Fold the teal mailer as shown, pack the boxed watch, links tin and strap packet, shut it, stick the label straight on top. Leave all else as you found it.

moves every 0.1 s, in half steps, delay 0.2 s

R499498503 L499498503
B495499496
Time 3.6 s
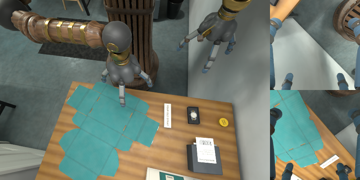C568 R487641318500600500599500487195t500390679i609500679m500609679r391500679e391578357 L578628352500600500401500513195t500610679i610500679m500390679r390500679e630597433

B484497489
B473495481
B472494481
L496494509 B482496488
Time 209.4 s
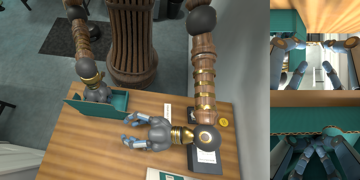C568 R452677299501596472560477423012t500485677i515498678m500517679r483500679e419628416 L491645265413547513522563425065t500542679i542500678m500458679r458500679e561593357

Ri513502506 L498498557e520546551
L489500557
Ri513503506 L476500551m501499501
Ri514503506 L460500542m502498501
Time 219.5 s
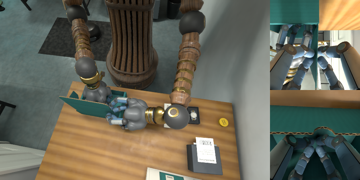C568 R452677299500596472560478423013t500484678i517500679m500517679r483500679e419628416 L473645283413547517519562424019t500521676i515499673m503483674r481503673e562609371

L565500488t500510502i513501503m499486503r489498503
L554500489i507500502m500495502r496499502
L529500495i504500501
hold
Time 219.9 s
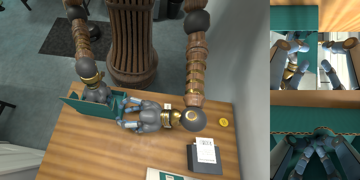C568 R452677299500596472560478423013t500484678i517500679m500517679r483500679e419628416 L487645280413547517518562424057t500538678i534500677m500462677r463501677e566607371

hold
hold
hold
R502524503
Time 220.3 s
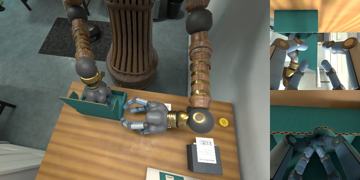C568 R452677299500596472560478423013t500484678i517500679m500517679r483500679e419628416 L490645280413547517518563424057t500538679i538500678m500462679r462500679e567606370

R502518503e500494507 Le501486495
R502508503e500484507 L498500501e500476496
R501498506t500486506i506500502e500476507 L499500503e494472494
R500486507t500488505e500472504 Le490468494
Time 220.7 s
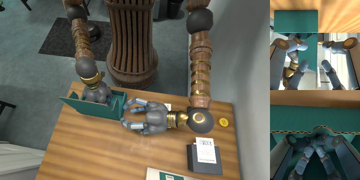C568 R452676299500596472560478423015t500483679i519499680m500517679r483500679e419627416 L490645279413547518518563424057t500538679i538500678m500462679r462500679e567606370

R497474506t500491503i498501498e499468503 Le489462493
R498466504t500501500i494501498e500462500 Le487456489
R498460504t500510496e500458496 Le484452488
R498458504t500511495e500456496 Le482450485
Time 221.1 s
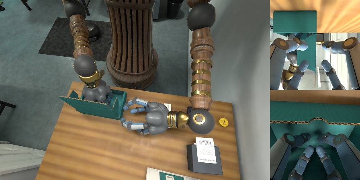C568 R452672299501596472560477424027t500471684i522499680m500517679r483500679e419622417 L491646279413547518518563424057t500538679i538500678m500462679r462500679e567600370

R499458503t500508496i498500499e500456496 Le481448483
R499460503e499456494 Le483448482
R498462501e499458494 Le483448482
R498464501e500460493 Le480450482
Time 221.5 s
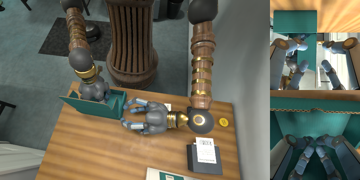C568 R452663299501596472560477424015t500482679i517500679m500517679r483500679e419613417 L490646280413546518518563424057t500538679i538500678m500462679r462500679e564590369

R499466503e500464493 Le480454482
R498472504e500470496 Le482458481
R498478504e500476496 L499496503e484464481
R499484503e499482494 Le487472485
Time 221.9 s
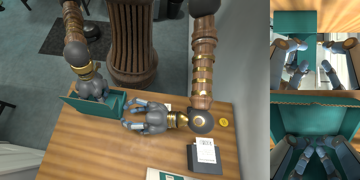C568 R452655299501596472560477424015t500483679i517500679m500517679r483500679e419605417 L490646280413546518518563424057t500538679i538500678m500462679r462500679e561581367

R499490503 L498496504
R498496501
hold
hold
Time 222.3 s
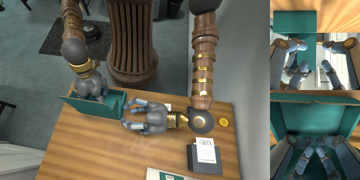C568 R452653300501596472560477423015t500483679i517500679m500517679r483500679e419601417 L490646279413547518518563424057t500538679i538500678m500462679r462500679e560577365

hold
R499498522504500500500 L527498507503492489500t500506500i506500500m500494500r494500500
R497498543512502500500 L556500509506484478500t500511500i512500500m500489500r488500500
R499498558516504500500 L572498512506480474500t500516500i516500500m500484500r484500500
R499498566521504500500 L572498512506478471500t500517500i518500500m500482500r482500500
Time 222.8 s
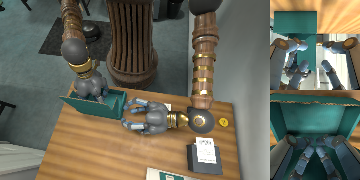C568 R452653301501596474560478423015t500483679i517500679m500517679r483500679e419602418 L492646279415550516522563425058t500539679i539500678m500461679r461500679e562579368

R495498570523504500500 L572502512508478470500t500515500i516500500m500484500r485500500
R488500572523506500500 L571502510508480470500t500509500e538506529
R474498566521510500500 L570502508506480471500
R461496560516512500500 L571502507507480473500
